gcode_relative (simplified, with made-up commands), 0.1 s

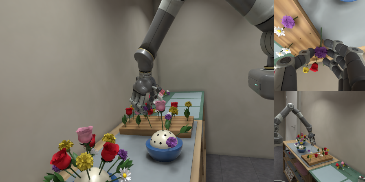R 630 -62 182, 18 -26 -95, 55 82 -12, 32, tips 0 -24 175, 30 20 176, 0 31 178, -30 21 176. Base. Camera 321 837 426, 35 -92 -16, -94 -34 -9

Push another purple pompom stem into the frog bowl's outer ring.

G91 G1 X6.0 Y16.1 Z-0.2 A2.1 B5.1 C3.2 S17.0
